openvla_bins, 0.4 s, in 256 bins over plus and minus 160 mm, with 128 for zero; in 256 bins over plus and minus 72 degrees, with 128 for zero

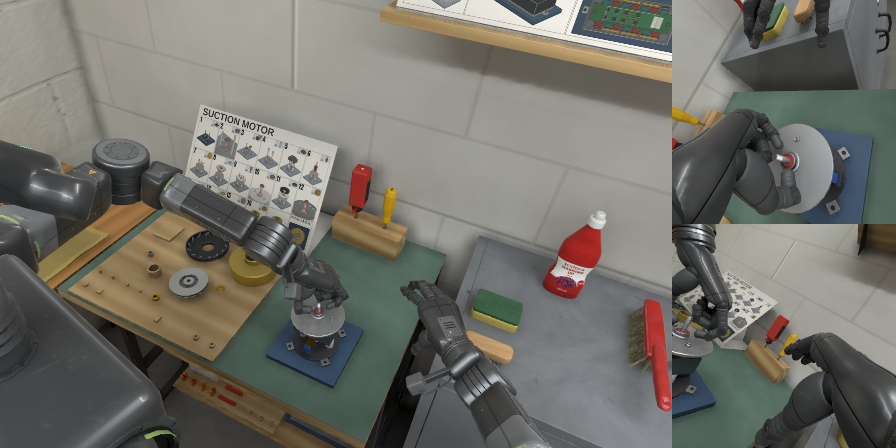R 147 185 911, -28 18 94, -11 -98 15, 96, tips 15 -12 123, 21 106 124, 4 106 125, -13 107 122, -28 104 102. L -36 178 962, -10 78 62, -94 13 -32, 16, tips 17 -25 107, 18 -69 108, 6 -44 74, -10 -40 66, -21 -39 59. Base. Camera 868, 7 -76 -64

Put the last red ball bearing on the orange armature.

128 128 128 128 128 128 255 128 128 128 128 128 128 128 128 128 128 128 128 128 128 128 128 127 127 128 128 128 41 128 128 128 128 128 128 128 128 128 128 128 128 128 128 128 128 128 128
